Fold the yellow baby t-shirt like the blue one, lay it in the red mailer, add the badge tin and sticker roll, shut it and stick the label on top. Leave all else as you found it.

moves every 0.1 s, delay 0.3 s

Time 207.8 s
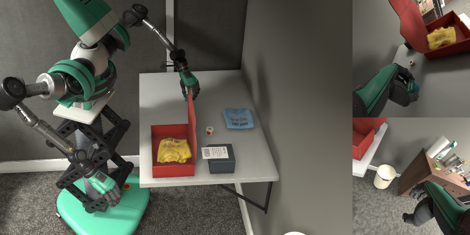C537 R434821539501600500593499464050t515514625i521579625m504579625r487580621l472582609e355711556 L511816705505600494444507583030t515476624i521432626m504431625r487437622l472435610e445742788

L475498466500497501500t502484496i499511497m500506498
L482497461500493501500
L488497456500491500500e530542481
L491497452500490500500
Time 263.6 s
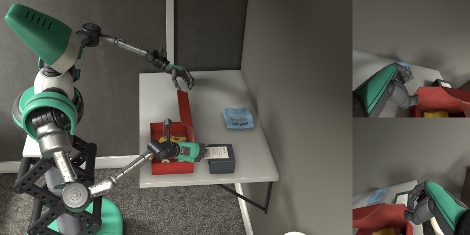C537 R518788579519557580597500477036t515521624i521572625m504572625r488573622l473575609e414781502 L509787687531558424408500462045t515484624i521424625m504423625r488422622l472421609e391746737

hold
R499499500
L499500501
R499499500
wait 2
Ri500501500
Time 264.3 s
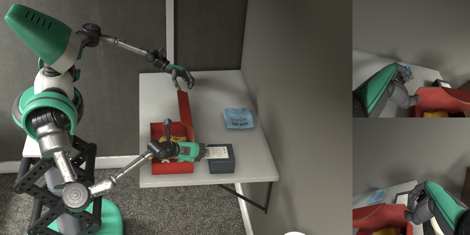C537 R517787579519557580597500477036t515521624i521572625m504572625r488573622l473575609e414781502 L509787687531557424408500462045t515484624i521424625m504423625r488422622l472421609e391746737

Rt500495501i501507502m500503501r500498499
Rt500484502i501516502m501513502r501483491l502490498
Rt500474500i502526500m502524501r502470473l504475488
Rt500474497i502524497m502528499r502472455l506465467
Rt500482497i502516497m502520498r502488460l504477459
Rr501497478l501491469
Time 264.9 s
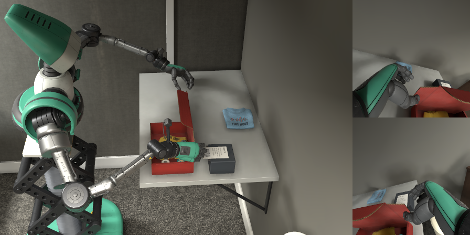C537 R517787579519557580597500477049t515515626i521580627m504577627r488567619l473572609e414781502 L509787687531557424408500462045t515484624i521424625m504423625r488422622l472421609e391746737

Rm500503499l500499487
Rr500500495l501500494
Rl500501496
Rr500500498l501500498
